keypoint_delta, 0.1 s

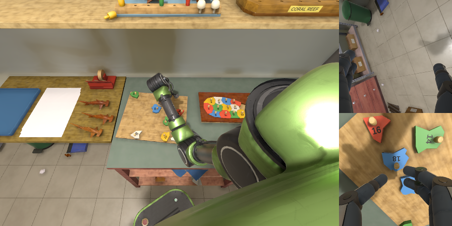R -17 738 572, 1 100 -1, -55 0 -83, 26, tips 0 -22 145, 12 21 146, -12 21 147. L -529 817 -217, -43 80 43, 68 60 -42, 126, tips 0 75 145, 12 -74 147, -12 -74 147. Base. Head -32 56. Camera 819, 0 83 56, 100 0 0

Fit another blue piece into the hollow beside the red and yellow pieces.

R443515503497500506500499493t500500500i500500500m500500500 L500500500 B500500500
